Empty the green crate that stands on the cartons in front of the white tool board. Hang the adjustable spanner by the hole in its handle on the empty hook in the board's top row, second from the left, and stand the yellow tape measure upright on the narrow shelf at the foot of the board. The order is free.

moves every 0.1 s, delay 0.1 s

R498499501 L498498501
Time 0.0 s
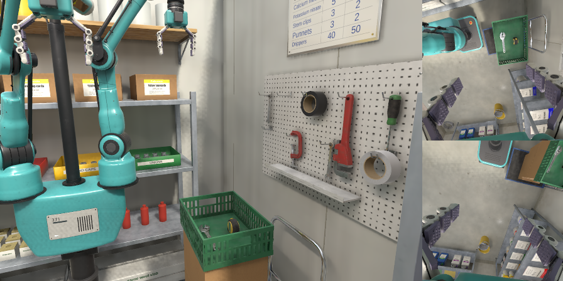C511 R408483411500600500593500536116e341472467 L466464524500600500593500536116e392465521

R498500501 L498500501
R498504501e501506499 L498504501e500506500
R498510501e501513499 L498511501e500512500
R498518501e501521499 L497518501e500520500
R498525501e499524501 L498525501e498525500
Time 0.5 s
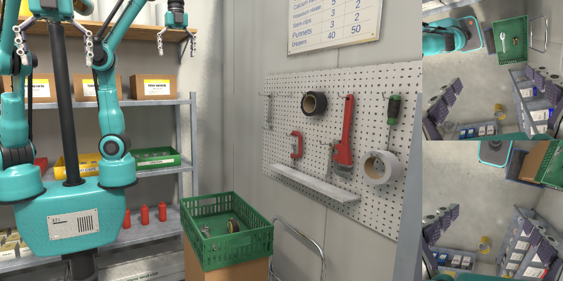C511 R408485411500600500593500536116e341475467 L466466524500600500593500536116e391468521

R498531501e495524504 L498531501e494528500
R498530501e496526503 L498530501e495528500
R497530501e497526502 L497529501e496528500
R497528501e499527501 L497527501e498528500
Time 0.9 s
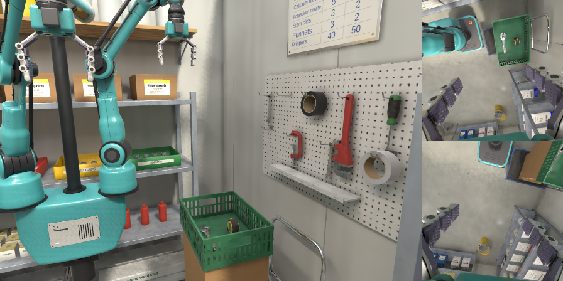C511 R409494411500600500593500536116e339481468 L466475524500600500593500536116e390475520

R498526501e501528499 L498526501e500528500
R498525501e502529499 L498526501e501528500
R498526501e502529499 L498526501e501528500
R498527501e500528500 L498527501e500528500
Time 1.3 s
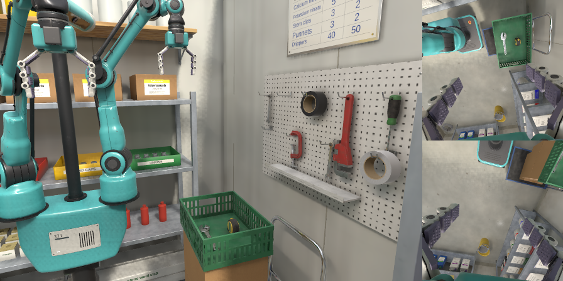C511 R408503411500600500593500536116e339490468 L466484524500600500593500536116e389484520

R498526501e501528499 L498526501e501528500
R498525501e501528499 L498525501e501528500
R498525501e502529498 L498525501e501528500
R498526501e501529499 L498526501e500528500
